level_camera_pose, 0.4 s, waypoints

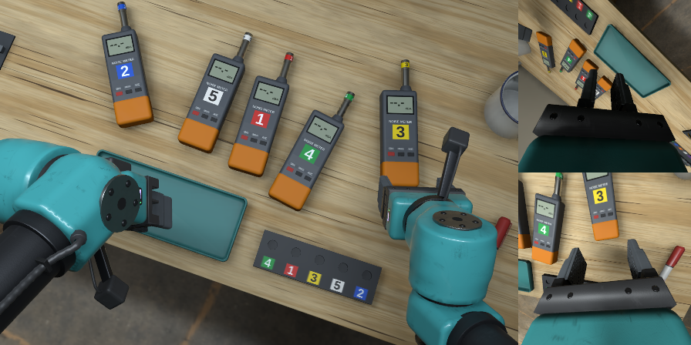R 208 821 147, 1 86 50, 100 0 -4, 67. L -130 737 106, 44 90 -2, -90 44 -6, 25. Camera 920, 0 98 21, 100 0 0
R552705287501586550600500496067 L467684276544590498410544494025

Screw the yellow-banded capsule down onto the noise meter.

R551703280501587550600500497067
